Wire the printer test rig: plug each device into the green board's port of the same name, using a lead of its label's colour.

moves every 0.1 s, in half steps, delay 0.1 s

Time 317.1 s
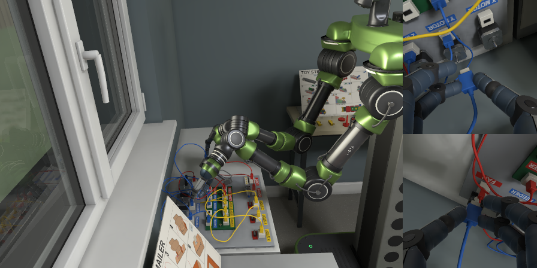C526 R495682568453587514536533413014t500488645i512523646m488515645e596678582 L482680495448585496460472413014t500512645i512477646m488485644e592681502

B499516500
hold
hold
hold
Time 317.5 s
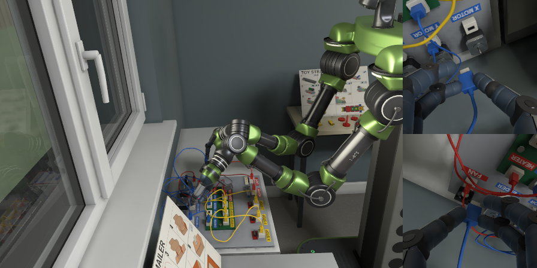C526 R495682566453587514535533412014t500488645i512523646m488515645e596678578 L482679493448585496460471413014t500512645i512477646m488485644e592681498

hold
hold
hold
hold
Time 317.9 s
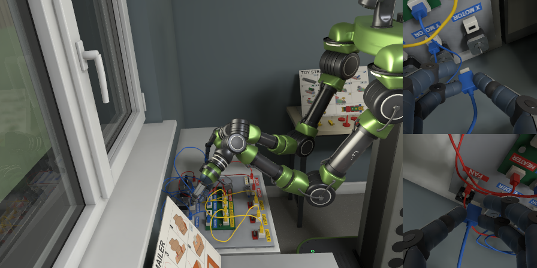C526 R495682565453587514536533412014t500488645i512523646m488515645e596678578 L482679491448585496460472413014t500512645i512477646m488485644e592681498

hold
hold
hold
hold
R498494494499502502500 L494522487
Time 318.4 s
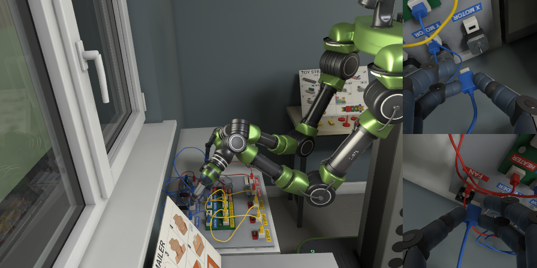C526 R495682565453587514535533412014t500488645i512523646m488515645e596678578 L482679492448585496460471413014t500512645i512477646m488485644e592681498

R492488486497502503500 L484548475498500499500
R487484477497504503500 L473576460
R485484471497504503500 L467588453499500498500
R485486471497504505500 L474590462
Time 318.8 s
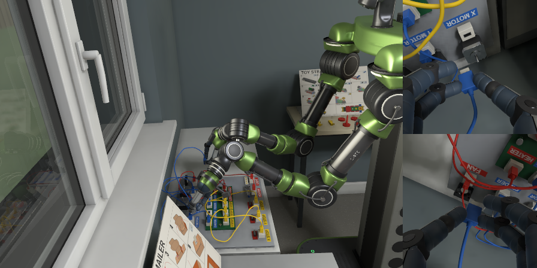C526 R493680563452587513533532411014t500488645i512523646m488515645e594676576 L478689487449586495460471413014t500512645i512477646m488485644e593682496

R485486471497504505500 L487582477502502499500
R486488475497504503500 L498566492
R487488479497504503500 L502550499
L502530501
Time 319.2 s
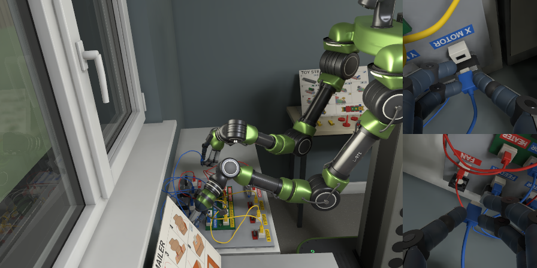C526 R490679558451586513531531410014t500488645i512523646m488515645e591674573 L476702484449586496459472413014t500512645i512477646m488485644e595683495

L502516501
R499496498498500501500
hold
hold
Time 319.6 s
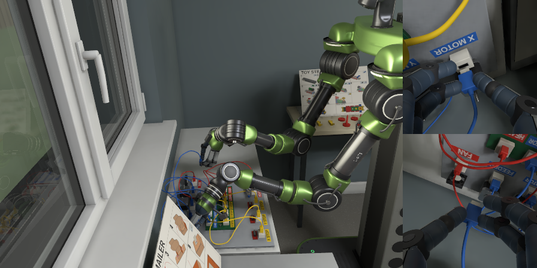C526 R490678557450586513530531410014t500488645i512523646m488515645e590673573 L476704484449586496459472413014t500512645i512477646m488485644e596683495

hold
L502500501499498502500
L502504501
L503506503
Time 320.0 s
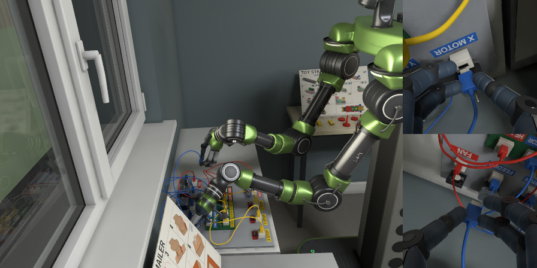C526 R490678557450586513530531410014t500488645i512523646m488515645e590673573 L476704484448585496460471413014t500512645i512477646m488485644e596683495

L501508502498498501500
L501508502
R502500501 L501510502
L502512501
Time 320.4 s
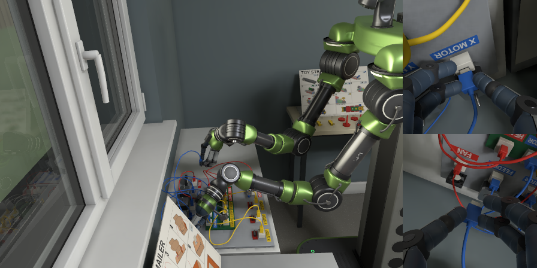C526 R490678557450586512530531410014t500488645i512523646m488515645e590673573 L476706484448585495461471413014t500512645i512477646m488485644e596683495

L504516501
L504520499
L502524499
L502528499
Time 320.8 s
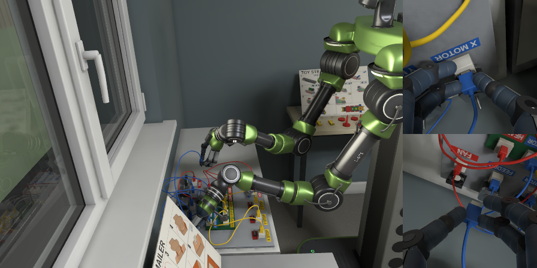C526 R490678557450586512530531410014t500488645i512523646m488515645e590673573 L477707484447585495461470413014t500512645i512477646m488486644e597684495

L502530499
hold
hold
L501512498
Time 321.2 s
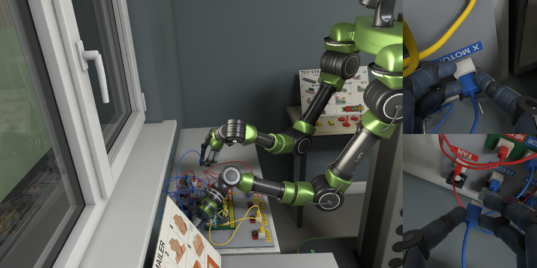C526 R490678557450586512530530410014t500488645i512523646m488515645e590673573 L477708484447585495461470413014t500513645i512477646m488486643e597684495

L501506498
L501504498
L502504499
hold
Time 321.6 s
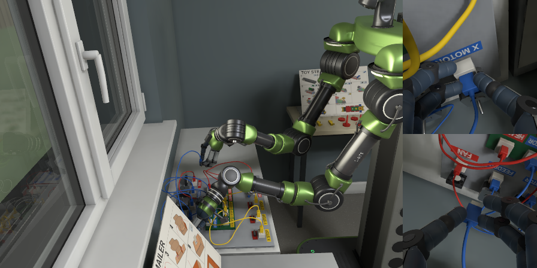C526 R490678557450586512530530410014t500488645i512523646m488515645e590673573 L477708484448585495461471413014t500512645i512477646m488486643e597684495

hold
L502502499t500501499i500504500m500498502
L502496501t500510500m500493504
L506486500t500511500m500493504
L513470500t500510500m500494503
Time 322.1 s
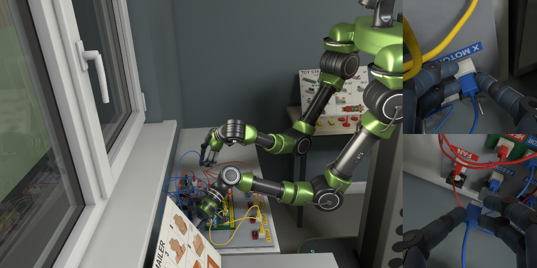C526 R490678557450586512530531410014t500488645i512523646m488515645e590673573 L477708484448585495461471413022t500519645i512480646m488481647e597684495

L525446499t500502500m500498501
L535426500t500498500m500501499
R501498496498500501500 L550400500m500502499
R498500486496500499500 L566384499502498499500
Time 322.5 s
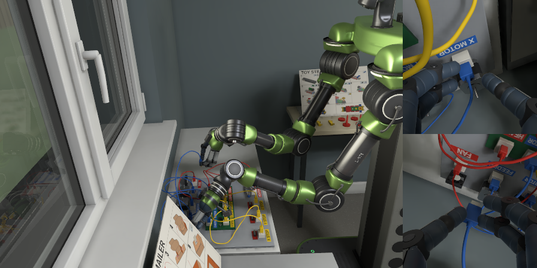C526 R490678557450586512530530410014t500488645i512523646m488515645e590673573 L483695483448585495461471413023t500521645i512481646m488480647e598685495

R493502462491500497500 L593388495510498499500
R491506436488500493500 L620410489518494499500
R497512405489500493500 L643440484526494496500
R505516384 L656462478530492495500
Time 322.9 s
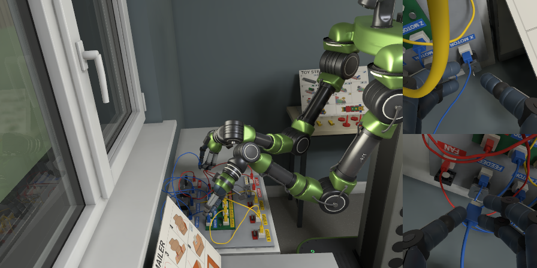C526 R488679548453588508531525408014t500488645i512523646m488515645e588669569 L498682482448586500463478410023t500521645i512481646m488481647e605687493

R517514370501500502500 L656464464526494490500
R527512367504498505500 L646456450521496487500
R532522371505496509500 L622444432512502484500
R534540383505494511500 L594440424506506484500
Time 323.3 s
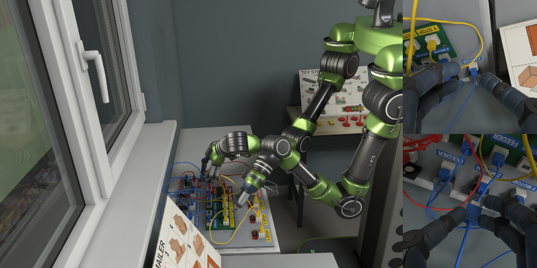C526 R491682526451587509531526409014t500488645i512523646m488515645e588663558 L522675475453587510464492407023t500520645i512481646m488481647e615690490

R529566414505494509500 L567448430502506485500
R521584446 L545460447500506487500
R513586475 L526476469
R508576491 L512486486
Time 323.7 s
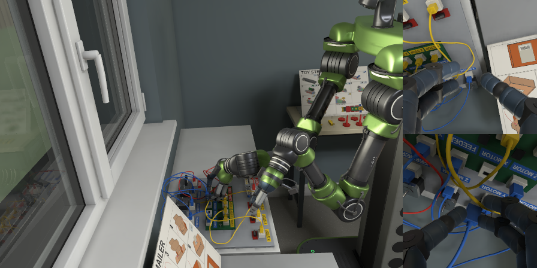C526 R495696514448585510532530410014t500488645i512523646m488515645e591663554 L531668465460591513461495408023t500520645i512481646m488481647e610689485

R506560498
R504544501
R502526501
L502498501
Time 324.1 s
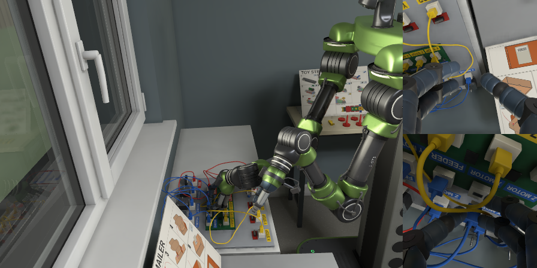C526 R495703514448585509532530410014t500488645i512523646m488515645e592663554 L532668464460591513461495408023t500520645i512481646m488481647e609688485

hold
R503500503
hold
hold
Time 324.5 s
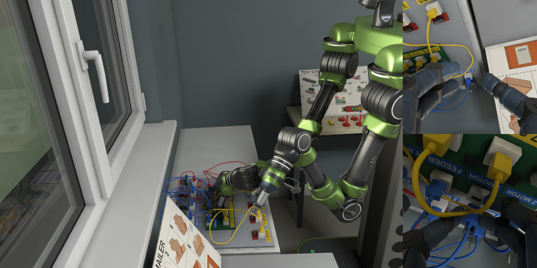C526 R495704514448585509532529410014t500488645i512523646m488515645e592664554 L532668464460591512461495408023t500520645i512481646m488481647e609688485

hold
hold
hold
R500500500501498502500
R498504501501496502500
